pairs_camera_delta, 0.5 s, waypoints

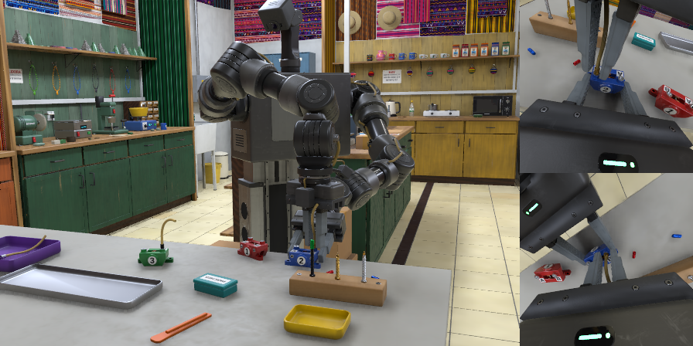R 112 137 1047, 2 99 15, 77 8 -64, 16. L 97 168 1067, -35 53 -77, -92 -4 39, 54. Camera 347, -2 -99 -15

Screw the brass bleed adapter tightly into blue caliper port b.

R: position x=+0 y=+0 z=+1 rotation rx=+0.0 ry=-3.0 rz=-0.5 grip=-16 | L: position x=+0 y=+0 z=+0 rotation rx=+0.1 ry=-0.1 rz=+0.0 grip=-10
